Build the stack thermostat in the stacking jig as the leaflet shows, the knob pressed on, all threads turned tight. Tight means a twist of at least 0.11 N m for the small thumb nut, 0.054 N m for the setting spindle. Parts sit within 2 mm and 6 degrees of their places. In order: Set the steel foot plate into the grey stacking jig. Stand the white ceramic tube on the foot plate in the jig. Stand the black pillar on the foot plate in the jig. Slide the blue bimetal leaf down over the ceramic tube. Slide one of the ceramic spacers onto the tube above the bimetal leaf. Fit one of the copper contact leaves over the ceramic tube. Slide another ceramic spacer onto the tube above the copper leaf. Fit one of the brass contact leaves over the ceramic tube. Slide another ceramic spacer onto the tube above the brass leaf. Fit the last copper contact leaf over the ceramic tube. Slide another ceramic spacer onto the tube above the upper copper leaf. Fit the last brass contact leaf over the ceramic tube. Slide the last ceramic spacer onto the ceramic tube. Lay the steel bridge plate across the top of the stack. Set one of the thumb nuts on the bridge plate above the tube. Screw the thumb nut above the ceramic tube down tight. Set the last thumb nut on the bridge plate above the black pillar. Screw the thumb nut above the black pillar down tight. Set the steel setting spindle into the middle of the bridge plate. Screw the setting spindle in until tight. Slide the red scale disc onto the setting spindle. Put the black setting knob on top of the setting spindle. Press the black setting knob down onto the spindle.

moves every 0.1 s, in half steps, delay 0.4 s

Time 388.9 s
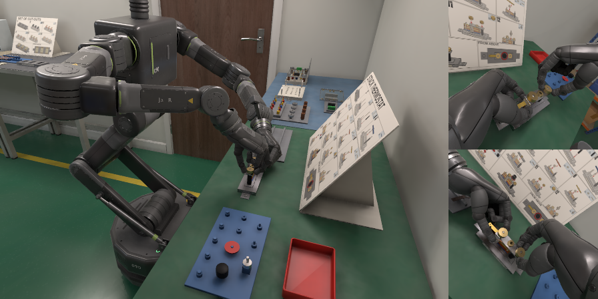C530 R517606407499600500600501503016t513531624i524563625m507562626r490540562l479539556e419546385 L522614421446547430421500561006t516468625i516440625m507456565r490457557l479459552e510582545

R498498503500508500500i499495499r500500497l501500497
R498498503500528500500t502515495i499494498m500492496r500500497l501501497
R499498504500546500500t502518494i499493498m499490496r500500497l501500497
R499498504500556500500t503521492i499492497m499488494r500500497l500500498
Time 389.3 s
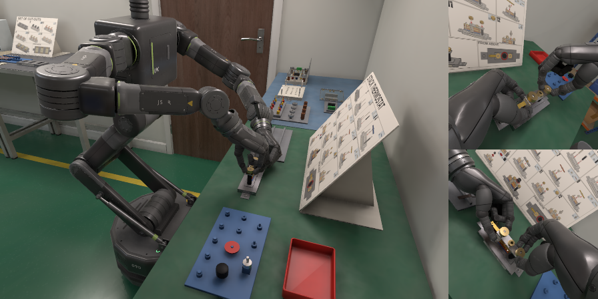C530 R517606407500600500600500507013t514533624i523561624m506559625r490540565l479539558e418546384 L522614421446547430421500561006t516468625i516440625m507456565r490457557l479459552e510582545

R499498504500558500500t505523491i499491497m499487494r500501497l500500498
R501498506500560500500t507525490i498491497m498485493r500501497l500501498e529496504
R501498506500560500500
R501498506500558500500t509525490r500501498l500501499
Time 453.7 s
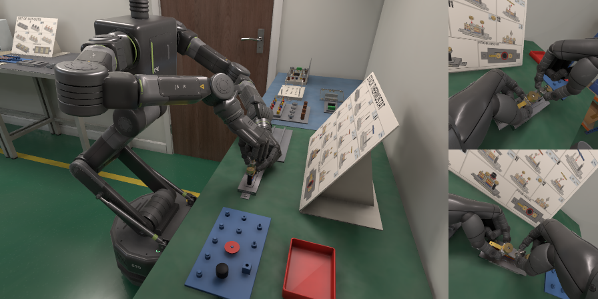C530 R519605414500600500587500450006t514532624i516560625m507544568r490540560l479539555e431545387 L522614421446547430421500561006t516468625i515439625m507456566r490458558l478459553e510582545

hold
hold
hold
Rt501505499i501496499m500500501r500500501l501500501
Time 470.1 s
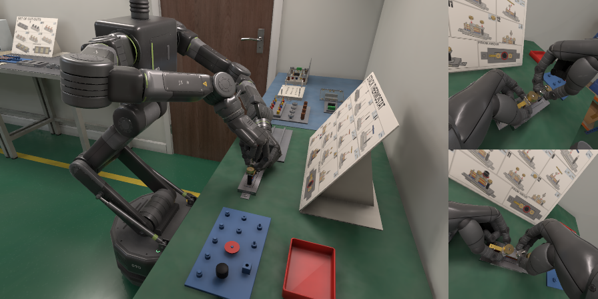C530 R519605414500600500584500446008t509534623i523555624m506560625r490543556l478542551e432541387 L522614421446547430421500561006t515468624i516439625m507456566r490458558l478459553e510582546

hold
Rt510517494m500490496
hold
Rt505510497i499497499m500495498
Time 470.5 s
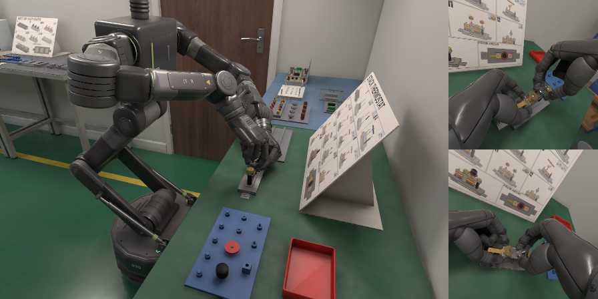C530 R519605414501600500581499441008t509534623i523555624m505560625r490543556l478542551e433541387 L522614421446547430421500561006t515468624i516439625m507456566r490458558l478459553e510582546

Rt500501500i500499500m500499500
R500496503t499499500i500501500m500501500
Rt500499500i500502500m500502500
R499494502t501499500i500502500m500502500
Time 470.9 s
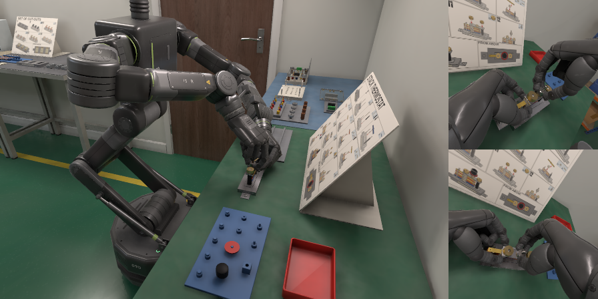C530 R519605414501600500581499441008t510534623i524556624m506560625r490543556l478542551e433541387 L522614421446547430421500561006t515468624i516439625m507456566r490458558l478459553e510582546

R498488503t501498500i500503500m500503500
R498476503t503495500i500506500m500504500r500498502l500499501 Lt501494499
R499462504t504496501i500506501r500499504l500500503
R500454503502500501500i500505501r500499504l500499504
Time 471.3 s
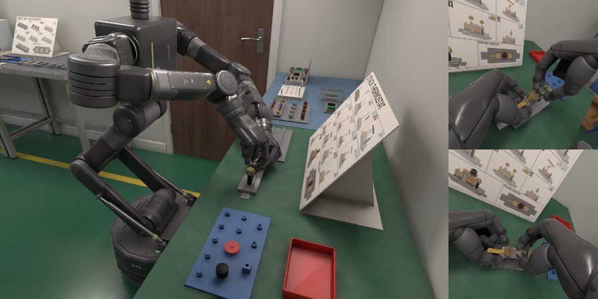C530 R520605414501600500581499441013t509532624i524558624m506562625r490543556l478542551e433541387 L522614421446547430421500561006t515468624i516439625m507456566r490458558l478459553e510582546

R499456502t503499501r500499507l501497504
R499466502t502500500r500499505l501498505e499484502
Ri500501500r500499504
Rr500500502
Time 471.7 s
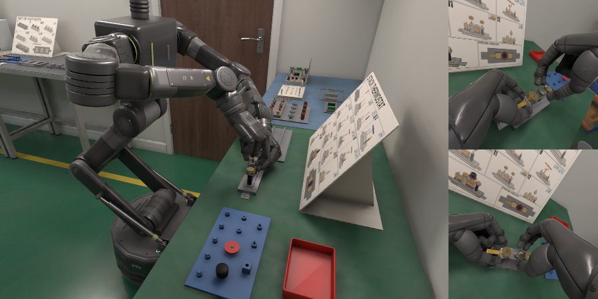C530 R519602414501600500581499441021t512528624i524563625m506565625r490541558l478541552e433540387 L522614421446547430421500561006t515468625i516439625m507456566r490458558l478459553e511582546

Rl500500501
hold
R498498499t500498500i500502500m500502500
R495498489498498499500t500493500i500507500m500507500
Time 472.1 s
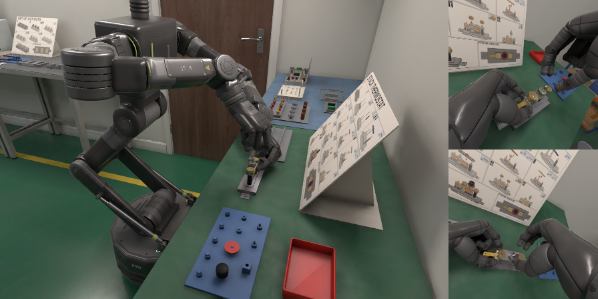C530 R519595414500600501581500441024t515527625i524566625m506566625r490540565l479539559e432537387 L522614421446547430421500561006t516468625i516439625m507456566r490458558l478459553e510582546

R493498473
R485500442500494500500
R479500413500490500500
R470502387500486500500
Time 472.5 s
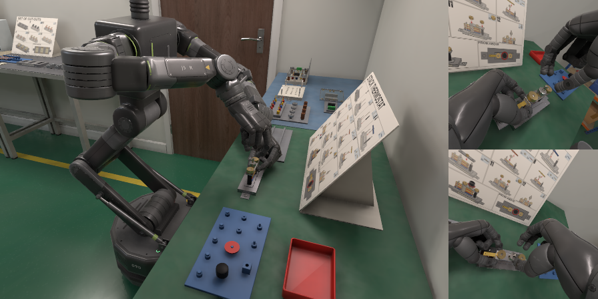C530 R519595414500600501581500441026t514526625i524567625m506567625r490540566l478539559e431537387 L522614421446547430421500561006t516468625i516439625m507456566r490458558l478459553e510582546

R469502376500484500500e421510490
R466502367500482500500
R467502365498480499500
R467502365498480499500
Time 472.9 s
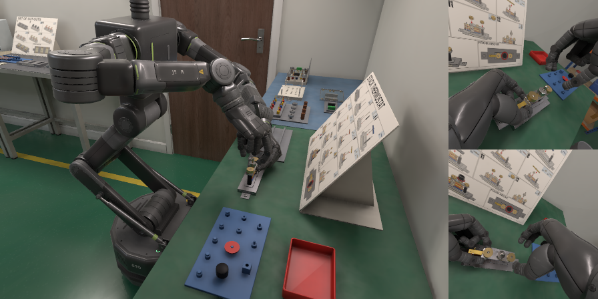C530 R517596404500600500583500444037t514521625i524573625m506573625r490540566l478539559e424539385 L522614421446547430421500561006t516468625i516439625m507456566r490458558l478459553e510582546

R467502368498480499500
R471502383500482500500
R474504400497486500500
R483512431497488500500
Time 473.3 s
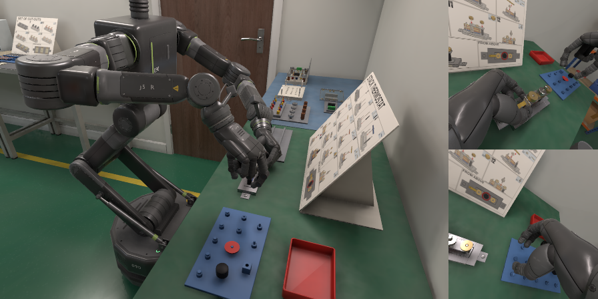C530 R510597376500600501590500456038t514520625i524573625m506573625r490540566l478539559e409542384 L522614421446547430421501561006t516468625i516439625m507456566r490458558l478459553e510582546

R489526460497492500500
R494534484500494500500
R496534495
R498522503498498499500
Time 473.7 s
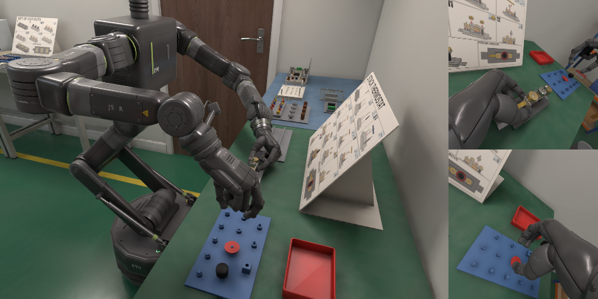C530 R505598356500600501594500465038t514520625i524573625m506573625r490540566l478539559e407543384 L522614421446547430421500561006t516468625i516439625m507456566r490458558l478459553e510582546

hold
hold
R499496502500500500500
hold
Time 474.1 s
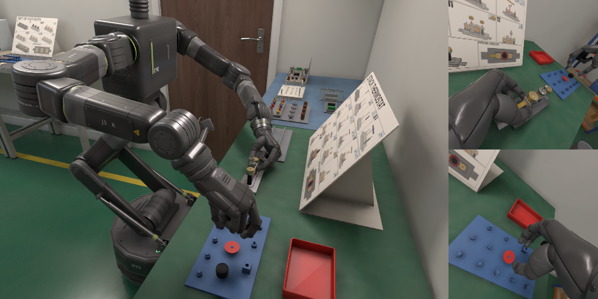C530 R504604350500600501595501469038t514520625i524573625m506573625r490540566l478539559e409544384 L522614421446547430421500561006t516468625i516439625m507456566r490458558l478459553e510582546

hold
R499508504
R499520504e506498499
R498534503
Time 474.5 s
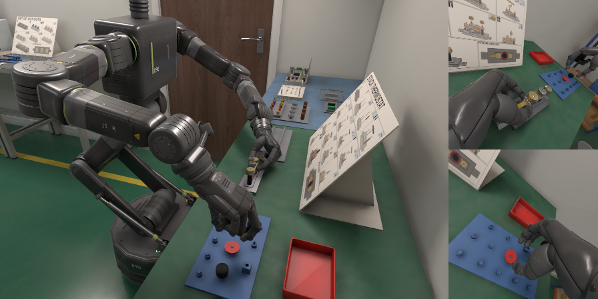C530 R504605350500600500595500469038t514520625i524573625m506573625r490540566l478539559e409544384 L522614421446547430421500561006t516468625i516439625m507456566r490458558l478459553e510582546

R499536502 Lt500494498i500504499
R499536502
R499530502
R498522503
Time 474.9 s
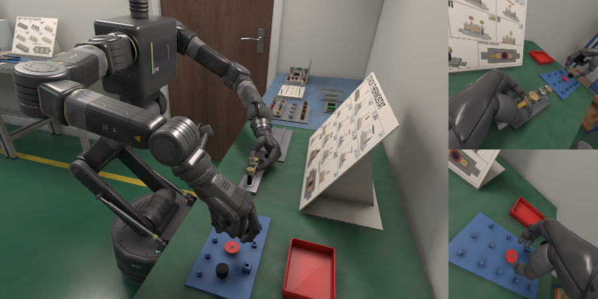C530 R504608350500600500595500469038t514520625i524573625m506573625r490540566l478539559e409544384 L522614421446547430421500561006t516468625i516439625m507456566r490458558l478459553e510582546

R498512503t501505500i500497500m500497500
R499506504t501507500i500495500m500495500
R500502503i500495500m500495500
Rt500505500i500495500m500495500
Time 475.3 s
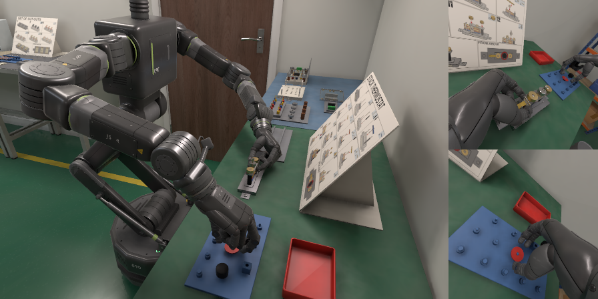C530 R504615350500600500595500469038t514520625i524573625m506573625r490540566l478539559e411545384 L522614421446547430421500561005t515468624i515439625m507456566r490458558l478459553e510582546

R499498502t499500500i500495500m500495500
Rt500501500i500499500m500499500
Rt500506498i499499499m500498498r500500499
Rt501509498r500500497l501501498
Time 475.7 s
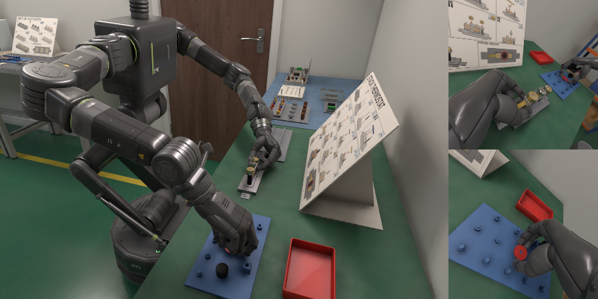C530 R504617350500600500595500469027t515526625i524568625m506568626r490540566l478539559e411546384 L522614421446547430421500561005t515468624i515439625m507456566r490458558l478459553e510582546

Ri500498499m500497499
Ri500497500r500500497l501500497
Rr500500497l500500498
Rr500500497l500500498
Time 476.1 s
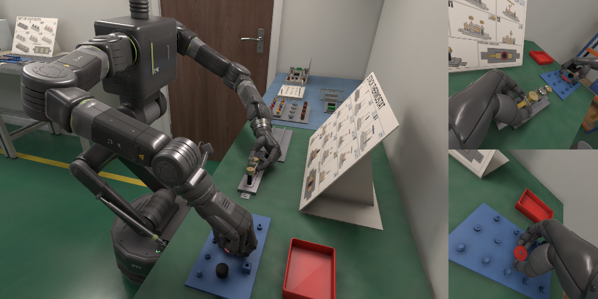C530 R504617350500600500595500469026t515526624i524567625m506567625r490540565l478539559e411546384 L522614421446547430421500561005t515468624i515439625m507456566r490458558l478459553e510582546

hold
R498490503t500505499r500501499l500501498
R498484503l500501499
R500474503
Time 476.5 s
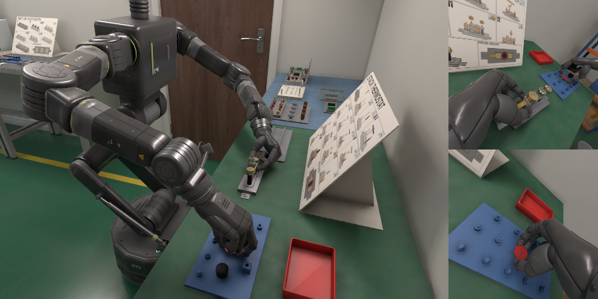C530 R504617350500600500595500469025t515527624i524567626m506567625r490540562l479540556e411546384 L522614421446547430421500561005t515468624i515439625m507456566r490458558l478459553e510582546

R499468502l500500501
R499466502
R498468503
R499478504
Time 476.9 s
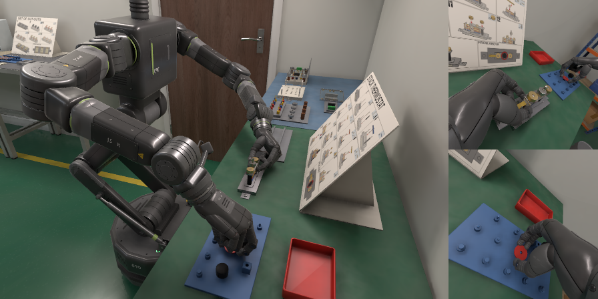C530 R504616350500600500595500469025t515527624i524567626m506567625r490541560l479541554e411546384 L522614421446547430421500561005t515468624i515439625m507456566r490458558l478459553e510582546

hold
hold
hold
R499496502
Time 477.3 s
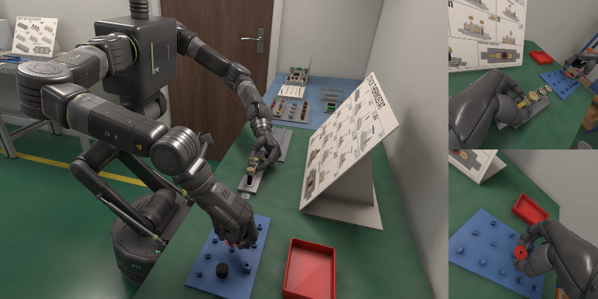C530 R504610350500600500595500469025t515527624i524567626m506567625r490541560l478541555e409545384 L522614421446547430421500561005t515468624i515439625m507456566r490458558l478459553e510582546

hold
R500488510
R504480522
R509460546
R515442568
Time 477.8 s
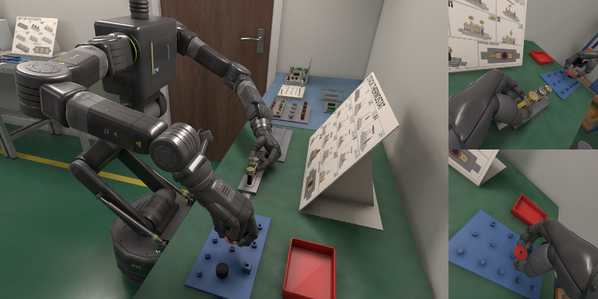C530 R504610350500600500595500469025t515527624i524567626m506567625r490541560l478541555e409545384 L522614421446547430421500561005t515468624i515439625m507456566r490458558l478459553e510582546

R520436596
R524444614501500498500e498484499
R526462628t500506499
R528476631l501500499
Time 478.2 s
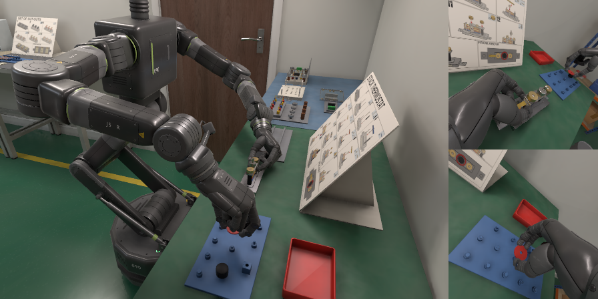C530 R505605355500600500595500469025t515527624i524567626m506567625r490541560l478541555e408544384 L522614421446547430421500561005t515468624i515439625m507456566r490458558l478459553e510582546

R528488636
R529492634503500500500r500501499
R528492631e552486503
R527492623e560484506
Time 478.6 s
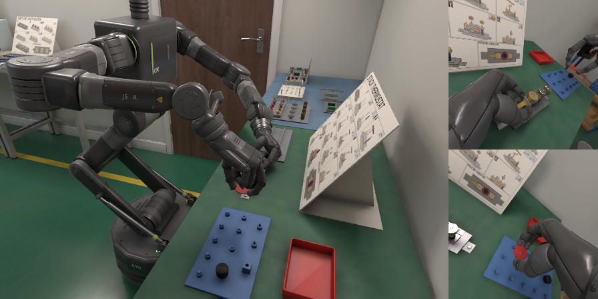C530 R510596377501600500595499469025t515527624i524567626m506567625r490541560l478541555e408541384 L522614421446547430421500561005t515468624i515439625m507456566r490458558l478459553e510582546

R522494600501500498500e550486506
R514500569
R506510539
R502520518t501505499
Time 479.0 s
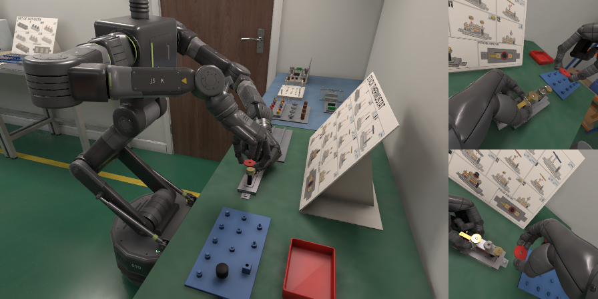C530 R517594404501600501595499469025t515527624i524567626m506567625r490542559l479541554e419539385 L522614421446547430421500561005t515468624i515439625m507456566r490458558l478459553e510582546

R500524507r499500501
R500520503l500500501
R499512502t500505499
hold
